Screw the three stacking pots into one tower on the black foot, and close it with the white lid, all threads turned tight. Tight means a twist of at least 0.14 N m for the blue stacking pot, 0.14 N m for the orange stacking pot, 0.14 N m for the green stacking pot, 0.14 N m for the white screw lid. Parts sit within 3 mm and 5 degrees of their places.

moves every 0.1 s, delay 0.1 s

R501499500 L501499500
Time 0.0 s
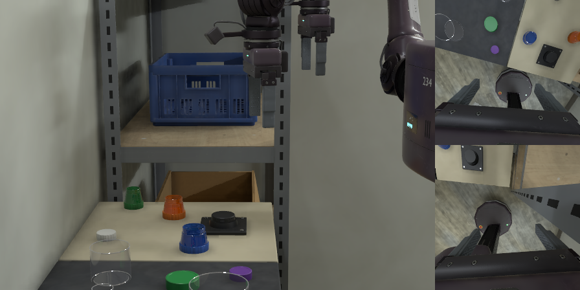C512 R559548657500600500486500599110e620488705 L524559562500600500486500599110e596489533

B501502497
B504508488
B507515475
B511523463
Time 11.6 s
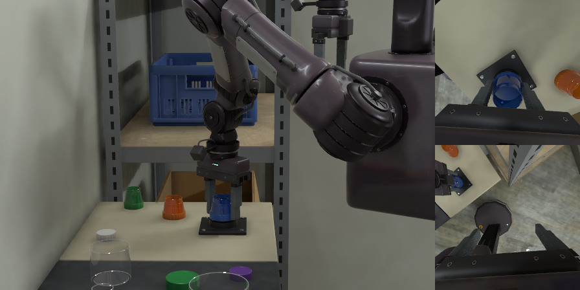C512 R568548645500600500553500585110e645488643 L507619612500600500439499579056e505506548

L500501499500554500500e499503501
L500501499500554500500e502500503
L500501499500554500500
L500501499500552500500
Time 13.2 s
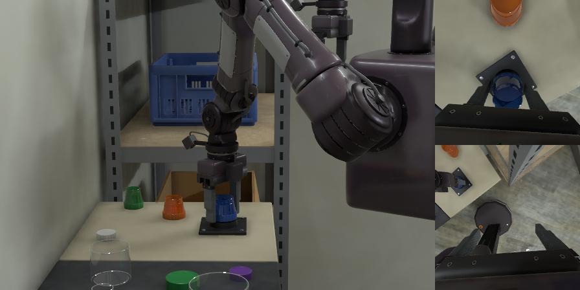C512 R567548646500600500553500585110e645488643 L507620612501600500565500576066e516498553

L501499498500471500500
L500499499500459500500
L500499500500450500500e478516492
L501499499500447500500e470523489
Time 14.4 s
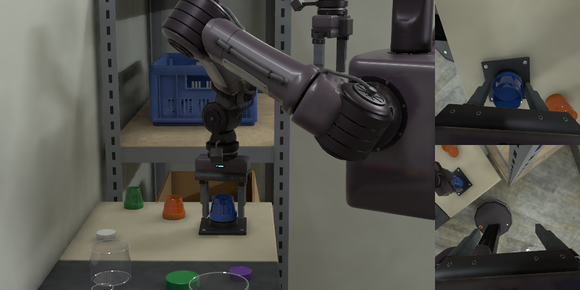C512 R567548645500600500553500585110e645488643 L507620612500600500400500503066e496517545

L500500499500447500500e494512500
L500500499500447500500
L501499499500447500500e496509500
L501499499500447500500
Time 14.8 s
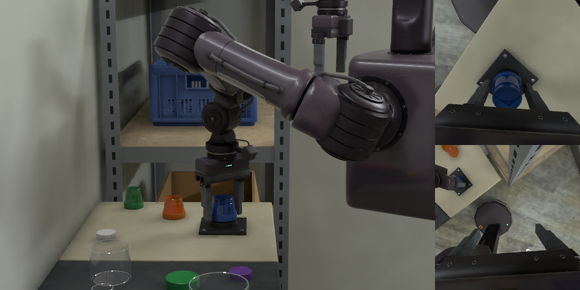C512 R567548645500600500553500585110e645488643 L507620612500600500430500429066e493521544

L501500498500447500500e495510499
L500500499500446500500
L500499499500446500500e496509500
L501499499500447500500e500501501
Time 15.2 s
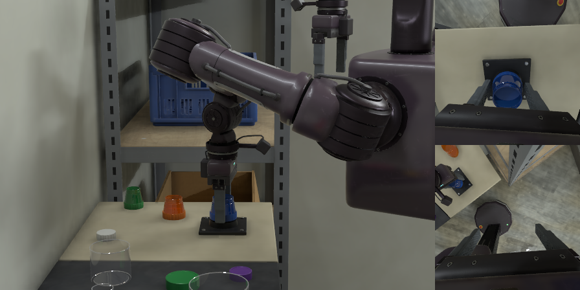C512 R567548645500600500553500585110e645488643 L507620612500600500505500400066e491526544

L501499499500447500500e501500502
L501499499500446500500e499503501
L500499499500446500500e501499501
L500500499500447500500e501499501
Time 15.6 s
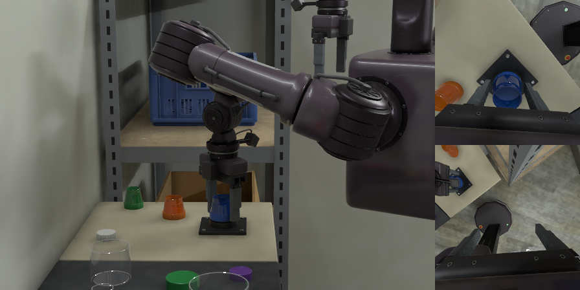C512 R567548645500600500553500585110e645488643 L507620612500600500576500435066e491525544

L501500499500447500500e501498501
L501499499500447499500e500500501
L500499499500447499500e500500500
L500500498500446500500e500501500
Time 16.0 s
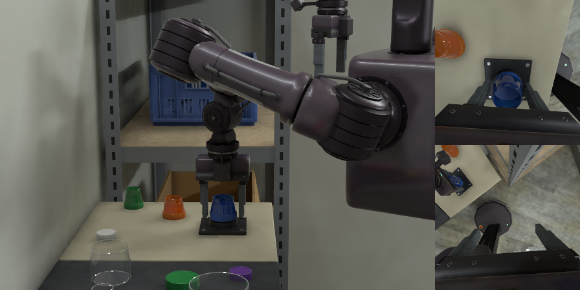C512 R567548645500600500553500585110e645488643 L507620612500600500599500512066e491525544

L501499498500448500500
L501499499500455500500
L500499499500464500500e497507500
L500499499500479500500
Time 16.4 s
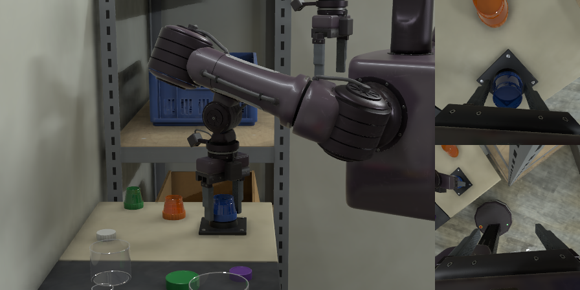C512 R567548645500600500553500585110e645488643 L507619612500600500569500572066e490528543

hold
hold
L500500499500500500480
hold
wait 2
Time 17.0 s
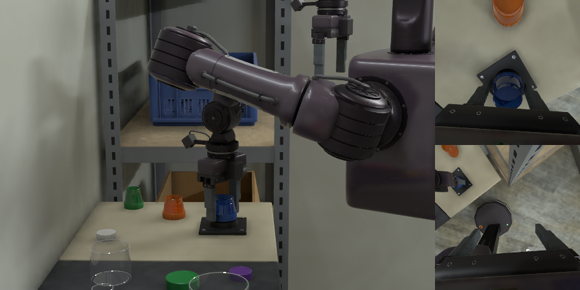C512 R567548645500600500553500585110e645488643 L507620612500600500564500577066e490528544

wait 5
L501499498
hold
hold
L500499497501515500500
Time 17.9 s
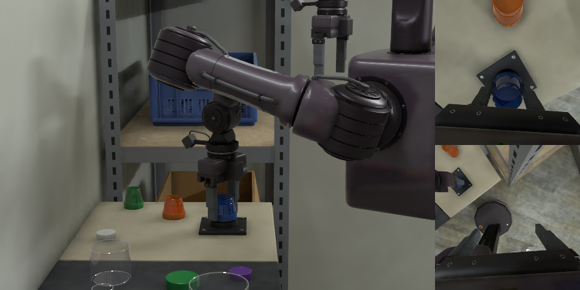C512 R567548646500600500553500585110e645488643 L507620612500600500564500576056e490528544

L500499497501531500500
L500499497500541500500e504490501
L500500497500548500500
L500500497500552500500
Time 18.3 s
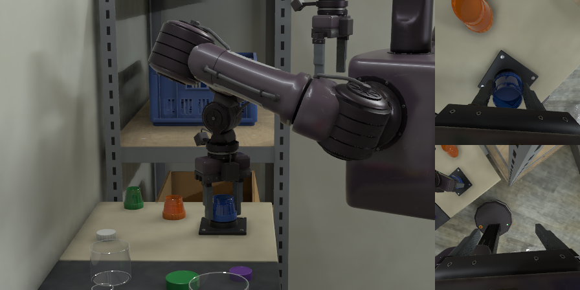C512 R568548646500600500553500585110e645488643 L507620612500600500596500528056e491525544

L500500497500553500500e507487503
L500500497500553500500
L500500497500553500500
L500500497500552501500e508487504
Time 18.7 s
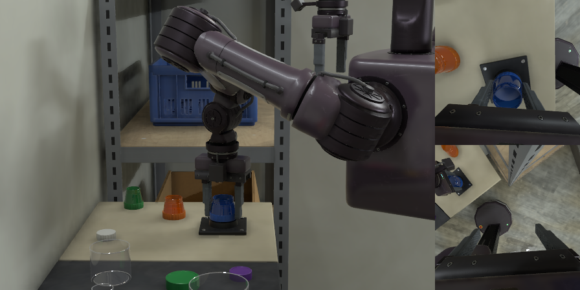C512 R568548646500600500553500585110e645488643 L507620612501600500587500450056e494520544

L500500497500552501500
L500500497500553501500
L500500497500553501500e510487504
L499500498500553501500
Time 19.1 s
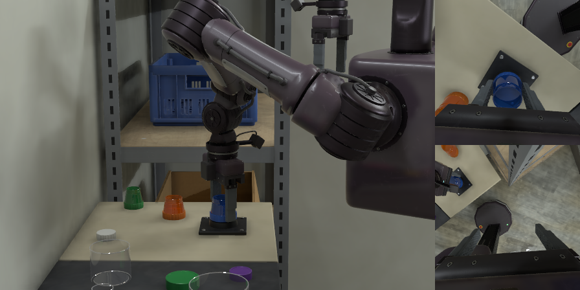C512 R567548646500600500553500585110e645488643 L507620612500600500525500403056e498514546

L499500498501553500500e512486505
L499500498501552500500
L499500498501552501500
L499500498501553501500e507493503
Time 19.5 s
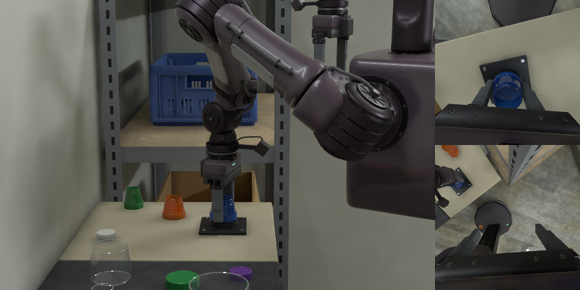C512 R568548645500600500553500585110e645488643 L507620612500600500448500415056e503508548

L500500498501553500500e504496502
L500500498500552500500e500500500
L500500498500552500500e500501500
L500500498501552500500e500501500
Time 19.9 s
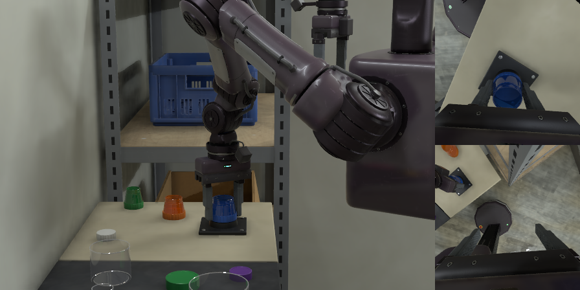C512 R567548645500600500553500585110e645488643 L507620612500600500402500479056e504507548

L500500498501552500500e499501500
L500500498500552500500e500500502
L500500498500552500500e499502501
L500500498500552500500e500501501
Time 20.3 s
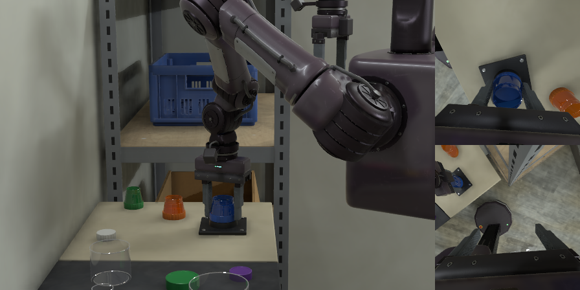C512 R567548646500600500553500585110e645488643 L507620612500600500417500555056e504507548

L500500498500552500500e501500502
L500500498500552500500e500501501
L501500498500552500500e501500502
L501500498500552500500
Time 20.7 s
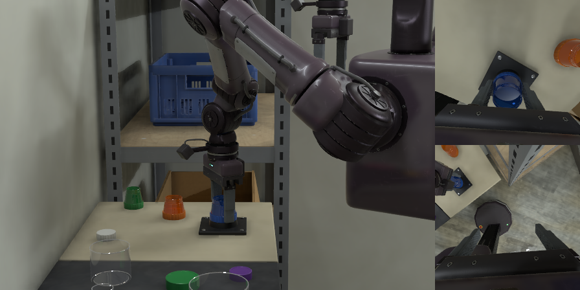C512 R567548646500600500553500585110e645488643 L507620612500600500481500598056e504506548

L501500498500551500500
L501500498500548500500
L501500498501543500500
L501500498501531500500e518488508
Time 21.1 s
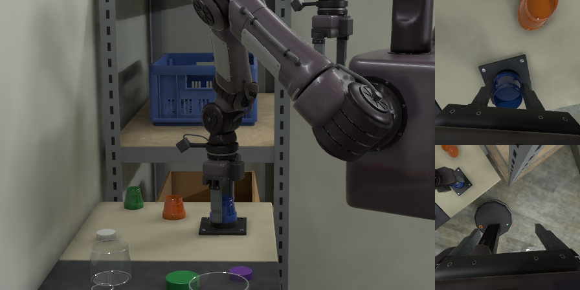C512 R568548646500600500553500585110e645488643 L507620612500600500551500586056e510502551

L501500498500520500500e526485512
L501500498500511500500
L501499497500506500500e508497504
hold
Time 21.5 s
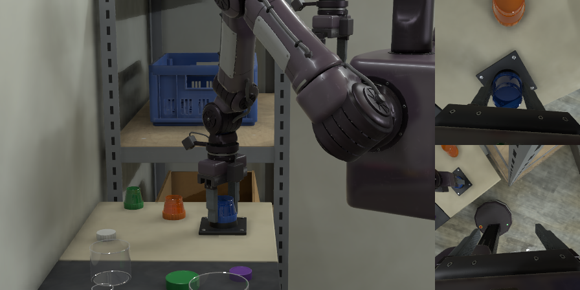C512 R568548646500600500553500585110e645488643 L507620612500600500564500577057e517498554

hold
L500499498500503500521
hold
hold
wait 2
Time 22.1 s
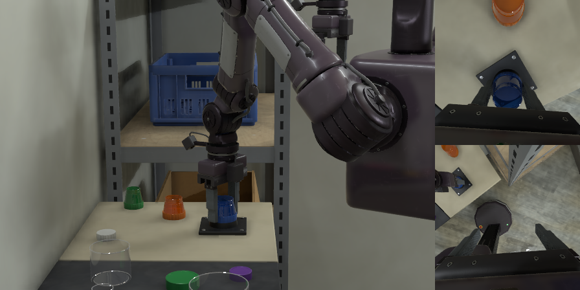C512 R568548645500600500553500585110e645488643 L507620612500600500565500576065e517498554

hold
L501499499500500500496
L501496499500493500500
L501490499500483500500
